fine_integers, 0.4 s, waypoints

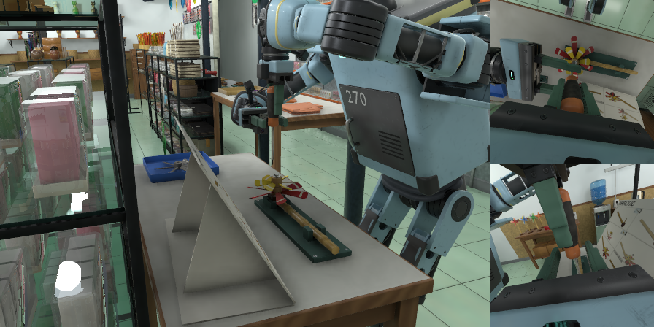R 383 -7 232, 2 100 0, 100 -2 1, 48. L 379 -7 267, 2 0 -100, 2 100 1, 29. Base. Camera 800 932 432, -32 -90 -29, -94 34 -2
38303,-706,23230,-12206,-12021,-12301,4757,37905,-678,26749,357,31221,79,2904,0,0,0

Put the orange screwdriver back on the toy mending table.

38276,-752,23220,-12206,-12021,-12299,757,37891,-689,26752,323,31220,82,0,-18,-18,0
